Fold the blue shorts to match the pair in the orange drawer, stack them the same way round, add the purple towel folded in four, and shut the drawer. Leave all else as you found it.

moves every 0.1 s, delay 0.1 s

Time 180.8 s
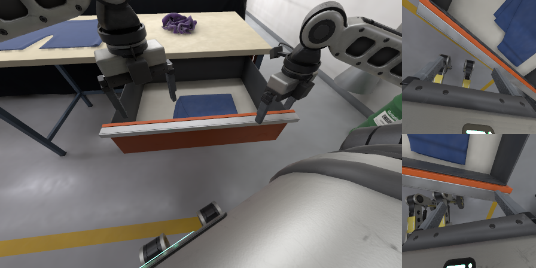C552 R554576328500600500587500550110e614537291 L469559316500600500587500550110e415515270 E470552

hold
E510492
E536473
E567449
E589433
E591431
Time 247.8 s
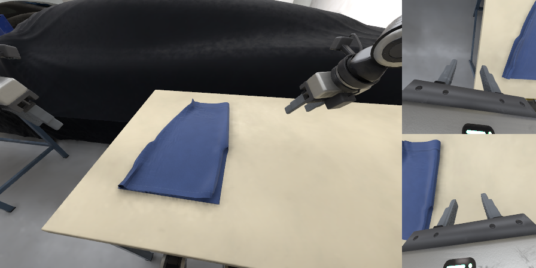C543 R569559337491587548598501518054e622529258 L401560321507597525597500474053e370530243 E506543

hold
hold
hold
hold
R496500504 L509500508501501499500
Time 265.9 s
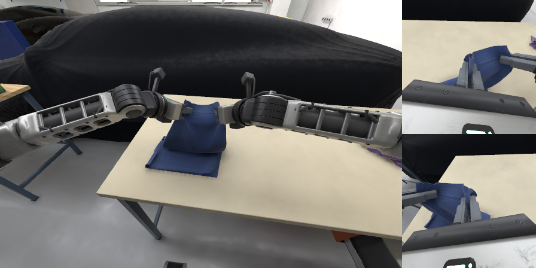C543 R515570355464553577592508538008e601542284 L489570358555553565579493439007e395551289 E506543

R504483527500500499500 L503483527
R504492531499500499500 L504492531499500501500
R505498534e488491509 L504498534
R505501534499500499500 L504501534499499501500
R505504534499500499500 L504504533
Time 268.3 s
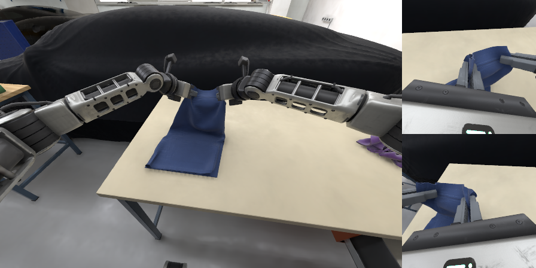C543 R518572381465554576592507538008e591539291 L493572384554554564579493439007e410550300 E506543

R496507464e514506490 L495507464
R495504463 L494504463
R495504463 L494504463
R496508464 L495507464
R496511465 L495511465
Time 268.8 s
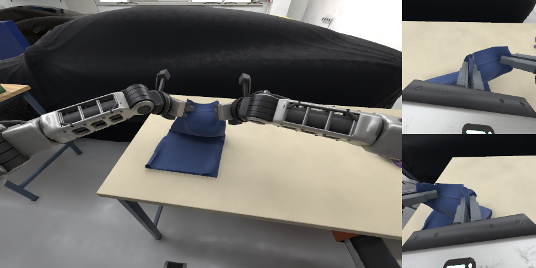C543 R515577362464552577592507538008e599545285 L490576365555553565579493439007e399554292 E506543

R496515466 L495516466
R496518468e504512493 L495519467
R496521469 L496521469
R496523470 L496523471
R496526472 L496525472e491509483
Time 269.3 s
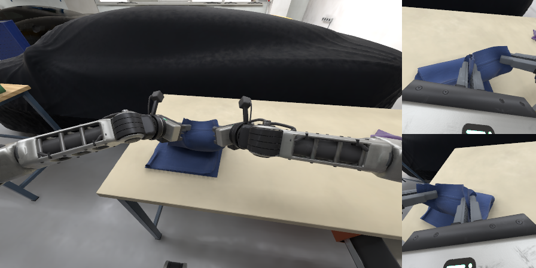C543 R513585344464552577592507538008e602552281 L488585347555553565579493439007e392559282 E506543

R497528474 L496527474e493510483
R497529476 L496529476e495512483
R497529479 L497530479e496513484
R498524484 L498524484e498510487
R499517489 L498517490e499507491
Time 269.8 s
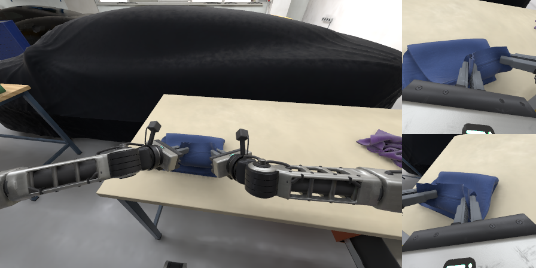C543 R511600330464552577592507538008e602563276 L486600333555553564579493439007e388565273 E506543

R500509495 L499509495e500503496
Le500501499
hold
hold
R500495497500499500508 L499495497500501500509
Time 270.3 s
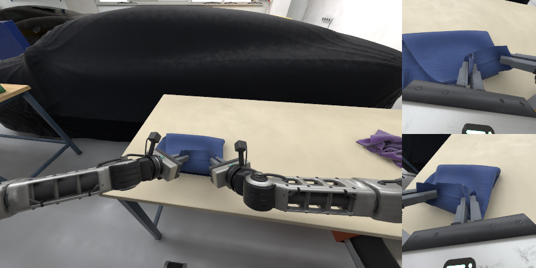C543 R511605327464553577592507538008e601566274 L486605330555553564579493439007e388567270 E506543

R499491493500497500500 L499491493501502500500
R498489488500495500500 L498489487501505500500
R497489483500492500500 L498489483500508500500
R496492478500489500500 L498492478500511500500
R496497473500487500500 L498497474500513500500
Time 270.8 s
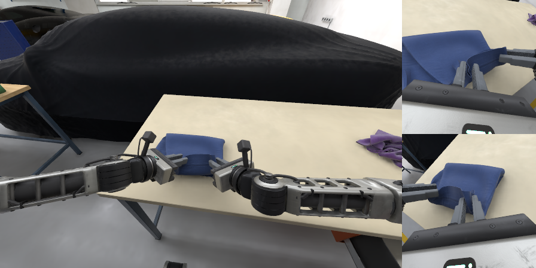C543 R510600321457552573588507547016e604564273 L485600324561553559573493432016e384563268 E506543

R496502471500486500500e514492489 L496503472500514500500
R498507471500486500506e514492488 L494507471499514500506
R500510473500486500500 L493510472499514500500
R502511474499486500508 L491511475500514500509
R506508479500488500500 L489508482500512500500
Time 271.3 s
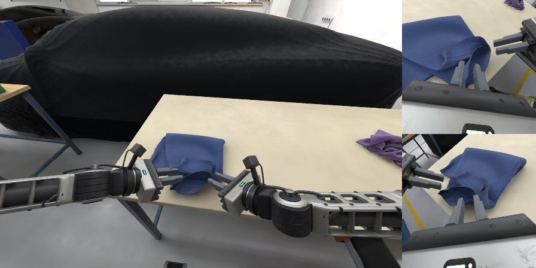C543 R509603306440553560573507568030e612560266 L482603309574553541553493415030e377553262 E506543

R509504485500491500500 L488504487500510500500
R510502487500492500500 L488502490500509500500
R506501491500494500500 L491500495
R502500497 L496500499e498496497
Le499504496
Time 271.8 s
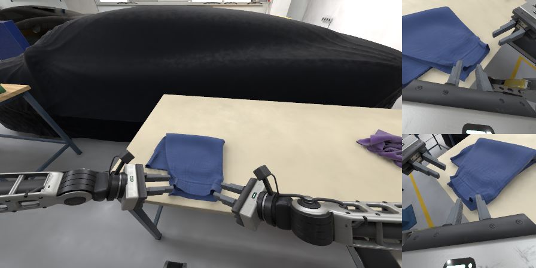C543 R513604299431552550562507578030e619555258 L476604304579553531540493409031e374542260 E506543

L500501499e499506495
Le499505495
Le499506494
hold
Le500507495
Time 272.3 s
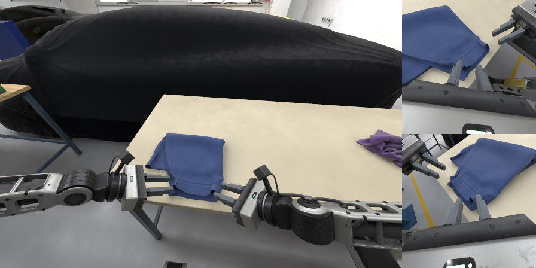C543 R513604299431553550562507578030e619555258 L476604303579553530540493409031e374545258 E506543

hold
Le500507494
Le500508493
Le500508493
Le501508494
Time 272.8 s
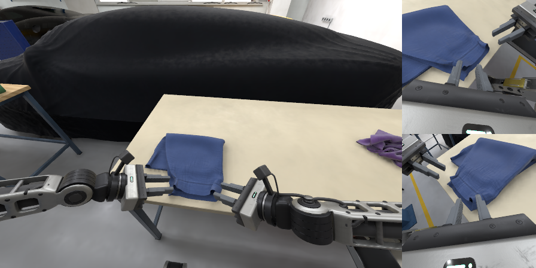C543 R513604299431553550562507578030e619555258 L476604303579553530540493409031e374548255 E506543

Le501508493
Le501509492
Le501510492
Le501511491
Le502512490
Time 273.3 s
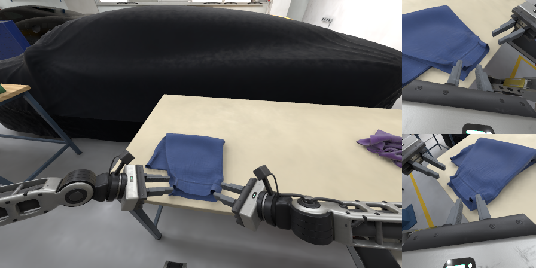C543 R513604299431553550562507578030e619555258 L476604303579553530540493409031e374553251 E506543

Le503514489
Le504516487
R503499499500499500510 L498500500500502500510e504514488
R512496497500494500500 L488497500500506500500e498498491
R520494495500490500500 L479494501500510500500e495488494
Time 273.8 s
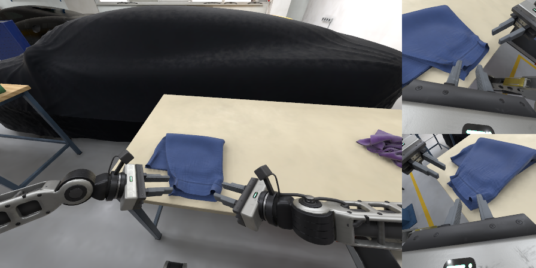C543 R514604298430553549561507579040e619554258 L475604303580553528538493408040e376560245 E506543

R516495497500492500500 L484494501500507500500e496490496
hold
L500499500500501500500
hold
hold
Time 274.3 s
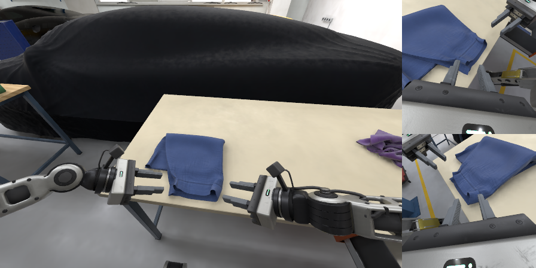C543 R519602297426553542553507584040e623546254 L470602304582553521529493405041e374557243 E506543

hold
R501494505498498497504 L498495507500502503503
R504488511497496493510 L495489514499504507509
R505485516496495490500 L493486519499505510500
R505485518495494489500e484444529 L492485521499505512500
R505486518496495489507e480445525 L493486519499505511507
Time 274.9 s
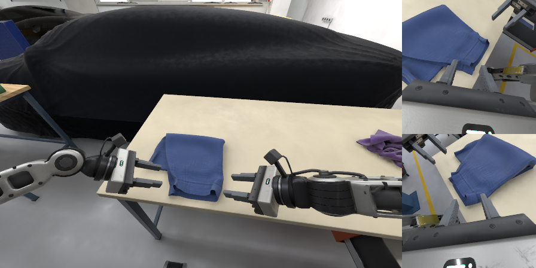C543 R520598301429560537550506586050e621533261 L468598309578560517525495403050e375557248 E506543

R503490514497496492500e481457518 L495490514499504508500
R502494510498497495500e482467513 L496494510499503506500
R501495508498498496500e480469512 L497496509499502505500
R501495508498498496500e478469511 L497496509500502505500
R502496509498498495500e481475508 L497496509500502504500
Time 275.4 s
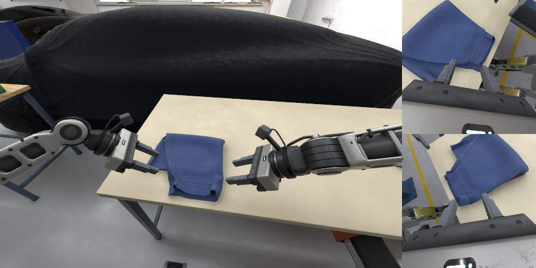C543 R522593308436571528544504590057e610510271 L465593316569572510519496402057e379562257 E506543

R502496509499498495506e486483505 L497496508499503504506
R502496512498498494500 L496496511499503506500
R500496516497496493500e496502506 L494495516499504508500
R498495518496495492500e501513507 L493496518499505509500
R498497520496494490503e498517511 L493497522499505511503
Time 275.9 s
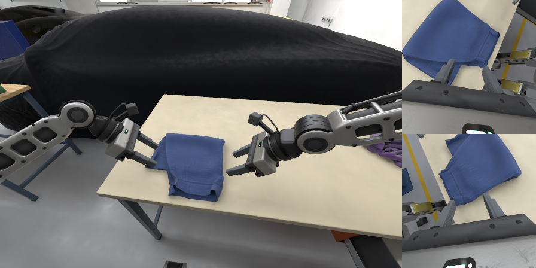C543 R523591315443579522540503592063e604503275 L463591322561579506514496401063e383564266 E506543

R497499527496493487500e486516520 L492499528500506514500
R494501535496493486500 L493501535500507515500
R492504540496493485500 L498504540501508516500
R490506543497492484500 L504506543502508516500
R490508545498492484500 L510508544502507516500
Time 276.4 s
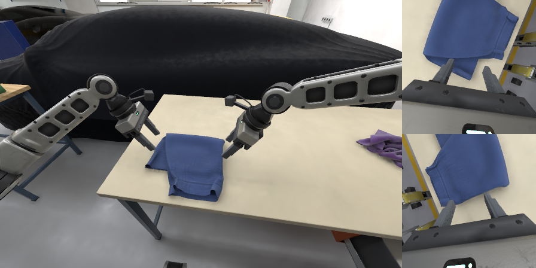C543 R520591331461592509529502596066e594510286 L460591339540592499502498400066e396563285 E506543

R490510546499493486500e446514526 L513510543502507515500
R490512544499494487500 L515512541502507513500
R491512541499495488500 L515513538502506512500
R493511532499497491500 L512511530502504509500
R496508522500498494500 L509508520502503506500
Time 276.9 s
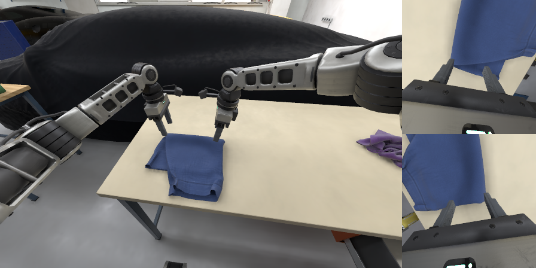C543 R514597354485599501515501599066e565520299 L466596361514599497489499401066e420557303 E506543

R499504512501499496500 L504505510
R500501505
hold
hold
hold
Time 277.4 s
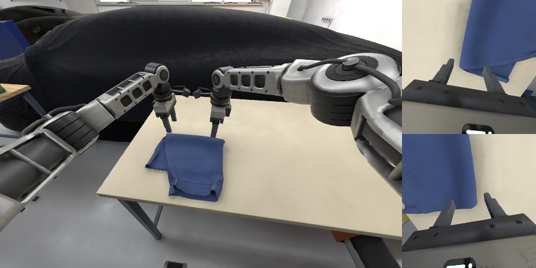C543 R513599360491600501513501599066e555526300 L469598367509600498486500401066e427554306 E506543

hold
L501501501
R501500501
hold
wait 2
R500503500e499501500 L500503500e499502500
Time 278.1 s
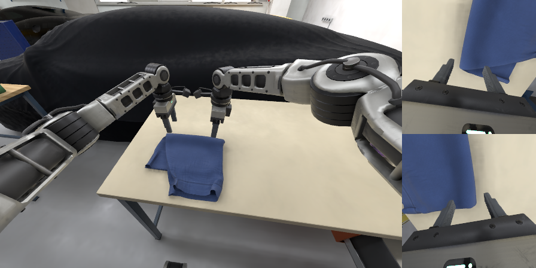C543 R513599360491600501514500599066e555526300 L469599367509600499486500401066e428554306 E506543

R500510500e499508500 L500510500e499509500
R500517500e500517500 L500518500e500518500
R500522500e501522500 L500522500e500522500
R500522500e501522500 L500521500e500522500
R500516500e500517500 L500516500e500517500
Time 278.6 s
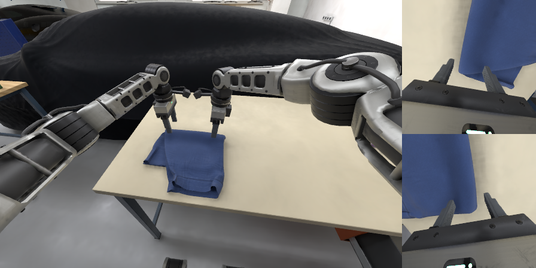C543 R513599360491600501513500599066e555525300 L469599367509600498486500401066e427553306 E506543

R500507500 L500508500e500509500
hold
hold
hold
hold
R499505500499500500500 L500504500499500501500
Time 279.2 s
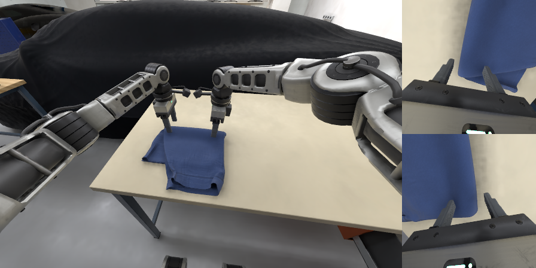C543 R513599360491600501514500599066e555526300 L469599367509600499486500401066e427554306 E506543

R498509499498500501500 L500508499498500502500
R497512499497500501500 L499512499497500502500
R497514500496500501500 L498515499496500503500
R496516499496500501500 L499516499496500503500
R497516499496500502500 L499515499496500503500
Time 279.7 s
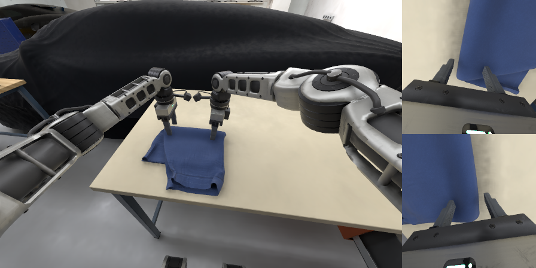C543 R512603360490599497513505599066e551531301 L468604367506600494487495401066e431555307 E506543

R498512500497500501500 L499512499497500502500
R498509500498500501500 L499509499498500502500
hold
R499506500499500500500
hold
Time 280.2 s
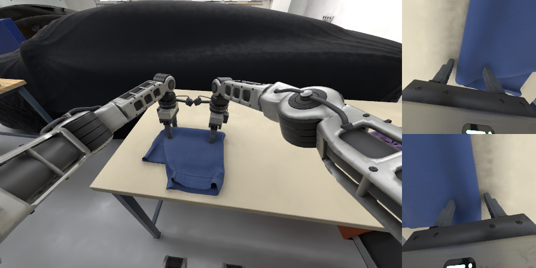C543 R511608360488599492513510599066e546538300 L468608367502599489487490401065e435555308 E506543

hold
R498506498500499500493 L499506498500500500494
R498506496500499500487 L499505497500500500487
R498506495 L499505496
R499506497500501500490 L499506497500500500490
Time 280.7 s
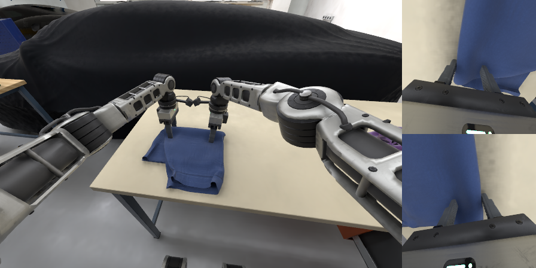C543 R511608359488599491513510599053e546538301 L468608366502599489487490401053e434555308 E506543

R499505495500500500490 L499506496500500500490
R499506496500500500493 L499506497500500500493
R499506496 L498506495
R499506497500500500492 L498506496500500500492
R499506496 L499506495
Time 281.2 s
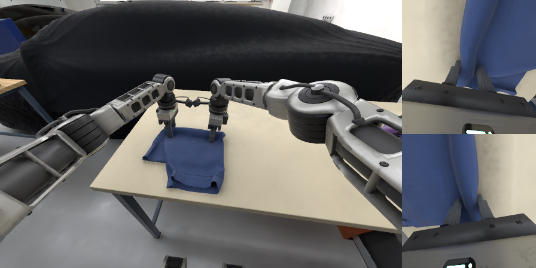C543 R510608357488599491513511599036e550535301 L468608364502599489486490401036e432556307 E506543

R499507496501500500493 L499507496500499500492
R499506495 L498507496
R499507495500500500490 L498507496500500500490
R500507495 L498507495500500500490
R500507495499500500491 L498507495500500500491
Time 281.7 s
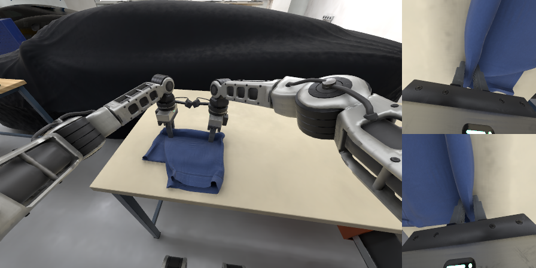C543 R510607355488599492513510599019e553533301 L468607362502599490487490401018e430557306 E506543

R500507496499500500491 L498507496499500500491
R500507497500500499492 L498508497499500500492
R500507498500500499492 L498508498499500500492
R500507499499500500493 L498508498499500501492
R500507499499499500493
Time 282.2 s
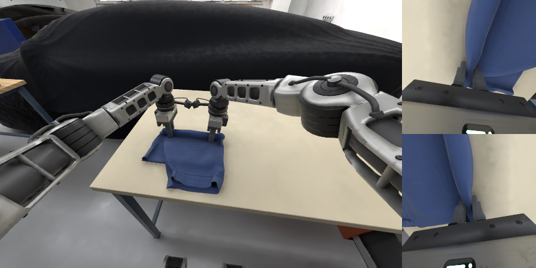C543 R510607355488599492514510599015e554533301 L468607361503599490486491401015e428558306 E506543

R500507498500499500493
hold
hold
hold
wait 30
R500498498500500499500e501492500 L498500498500499500500e499503500
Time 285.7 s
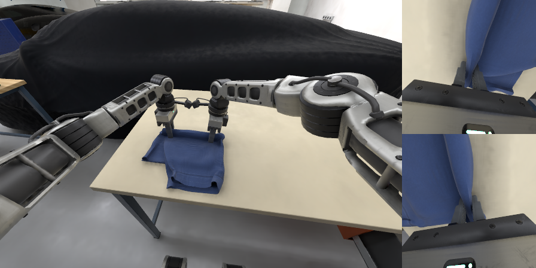C543 R510607354488599492513510599015e554533301 L468607361502599490486490401015e428558306 E506543

R500488497501500499500e505484500 L498489497e493497500
R500476496502500499493e510477499 L498477496501500500493e490491501
R500465495502500500493e513472497 L499466495503500500494
R499460492503500500494e514468495 L499460493504500500494
R499462490504500499500e514468493 L498462490504500499500e482482500
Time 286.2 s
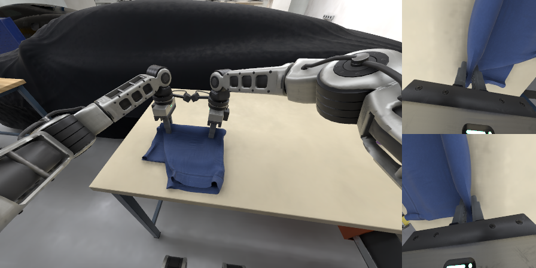C543 R510597352489599494513508599012e558523300 L467597359502600492487492401013e425555305 E506543

R499464487505500499500e514467491 L498464487504500499500e477476498
R498465484505500500500e514467489 L497465483505500499500e476474496
R498466481505500500500 L497466480505500499500e475474494
R497467480504500499500 L497467479504500499500e477473493
R497468480504500499500 L497468479504500499500e480471493
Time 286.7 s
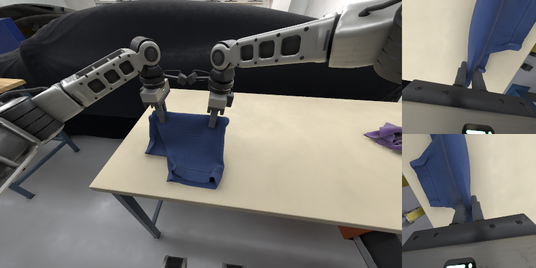C543 R509578345489599503513498599012e565505295 L466578351504600501487502401013e413543304 E506543

R498467480505500499500 L497467480505500499500e481470492
R498466481506500499500 L498466481506500499500e484474491
R498466481506500499500 L498466481506500499500e487477491
R497467482506500499500 L497467481506500499500e489477491
R498467482506500499500 L497467481506500500500e489478490
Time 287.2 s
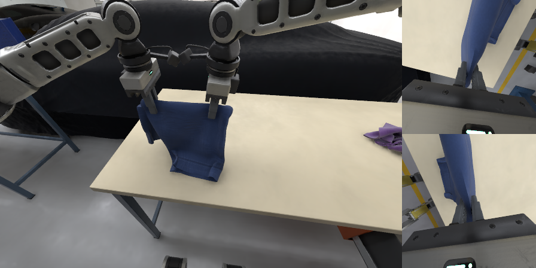C543 R507559334491599513513488598012e570490286 L465560340505599512487512402013e403529299 E506543

R498466482506500499500 L497466481506500500500e490479490
R498468482506500499500 L497468481506500499500e491479489
R498474486505500500500 L498474486505500499500e493481490
R498482490503500500500 L499482490503500500500
R500492495 L500492495501500500500
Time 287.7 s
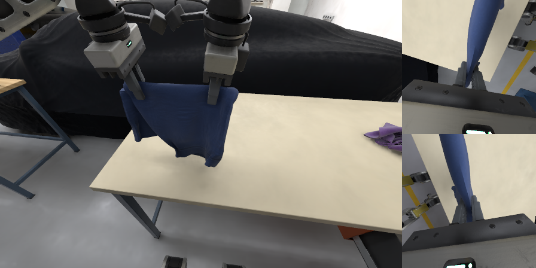C543 R506542325493597524513477596012e572479276 L463543331506597522487523404012e398517294 E506543

R500497499
hold
hold
L500499500501500500500
hold
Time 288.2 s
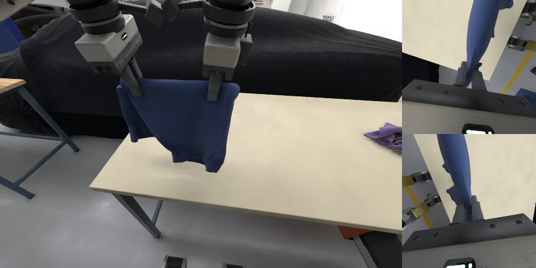C543 R506540323493597525513476596012e572478275 L463540329506597523487524404012e398516293 E506543

hold
hold
B499500504
B494500514
L499500500 B487500528
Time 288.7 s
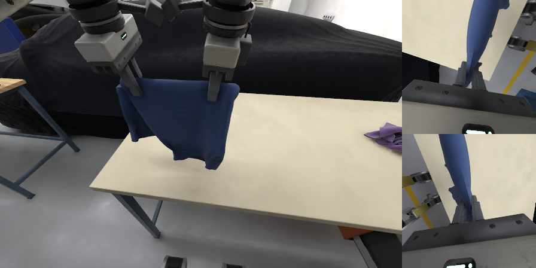C543 R506540324493597525513476596012e572478275 L463540329506597524487524404012e398516293 E506543

R499499498501500500500 B480499542
L498499499 B474499554
R499499499 B470498563
B467498570
L499500499 B466498573
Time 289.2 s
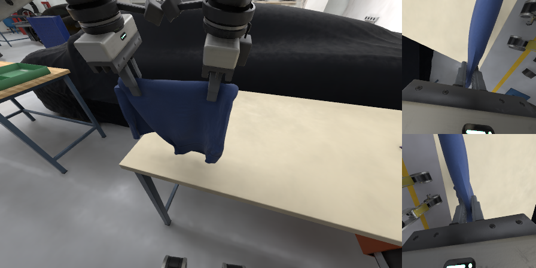C543 R506540323493596525513476596012e572478274 L463540329506597524487524404012e398516293 E506543

B466498573
L500500499500499500500 B467497571
B469498566
L501499500 B473498557
B478499546
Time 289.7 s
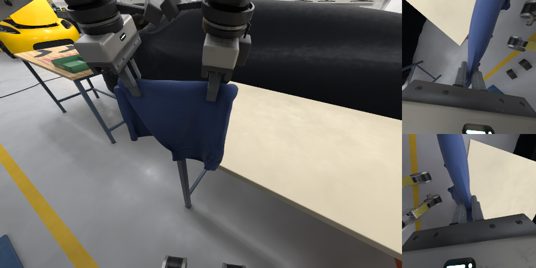C543 R505540323493596525513476596012e572478275 L463540329506597524488524404012e397516293 E506543

B484499534
L501500501 B491500521
R502500501 L501500501 B495500508
B489500500
L501500500 B475500498
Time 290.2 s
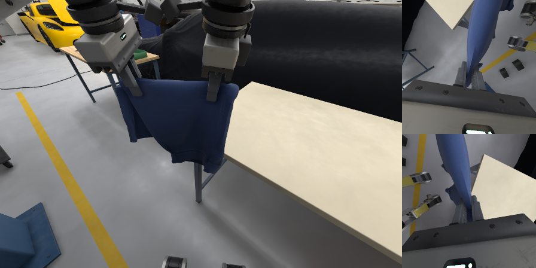C543 R506540323493596526513476596012e573478275 L463540329506597524488524404012e398516293 E506543

B459500499
B448500500
B444500500
L500499500500500500500 B446500500
B453500499
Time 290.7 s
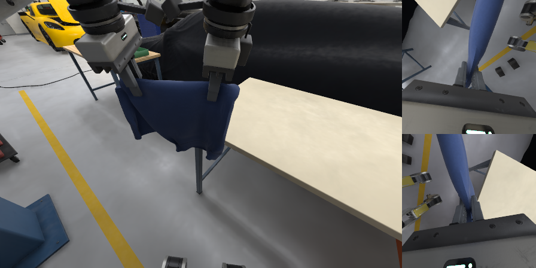C543 R506540324492596525513476596012e573478275 L463540329506597524488524404012e398516293 E506543

B466500499
B482500500
B493500503
B494500512
B486500524
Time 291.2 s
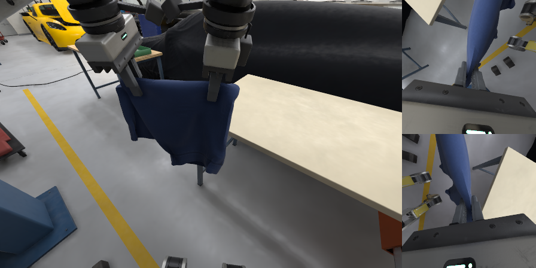C543 R506540323493596526513476596012e573478275 L463540329506597524487524404012e398516293 E506543

L498499498 B476500537
B468499548
R499499498 B461498558
R499499499 B456497565
L499499498 B453497571
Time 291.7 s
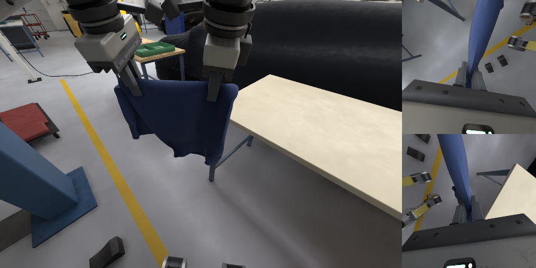C543 R506540323492596525513476596012e572478274 L463540329506597523487524404012e398516292 E506543

B451497575
R500500500 B450497576
B450496575
B453496572
B457497567
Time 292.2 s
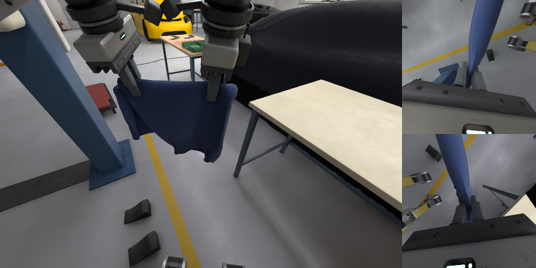C543 R505540324493596525513476596012e572478275 L463540329507597524487524404012e398516293 E506543

B462498559
R501500500 B467499550
B474499539
L501500501 B482499527
R502500501 B491500514
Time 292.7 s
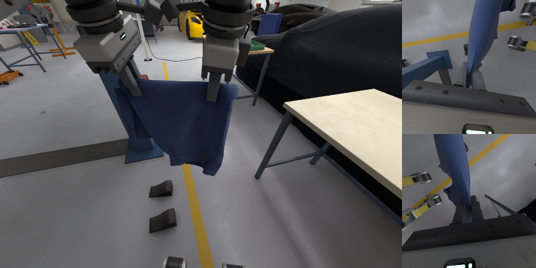C543 R506540323493596526513475596012e572478275 L463540329507597524487524404012e398516293 E506543

L502500502 B496500504
B492500500
R501499500 B483500499
B472500500
B463500500
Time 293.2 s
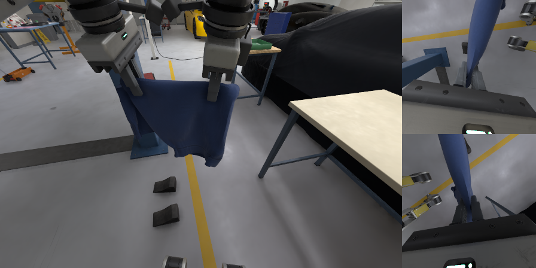C543 R506541323492597525513476596012e572478274 L463540329506597523487524404012e398516292 E506543

B455500501
B448500501
B442500501
B437500500
B434500500
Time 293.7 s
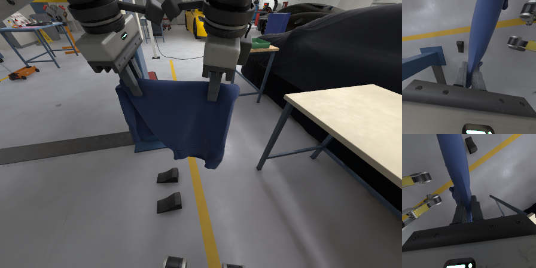C543 R506540323492596525513476596012e573478274 L463540329506597523487524404012e398516293 E506543

L500500499 B432500500
B431500501
B432500501
B434500500
B437500500
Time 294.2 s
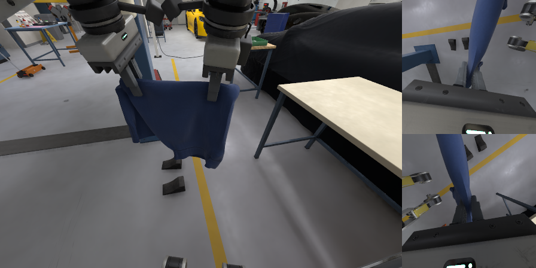C543 R506540323493596526513476596012e573478275 L463540329506597524487524404012e398516293 E506543

B441500500
B447500501
B454500501
B462500500
B470500500
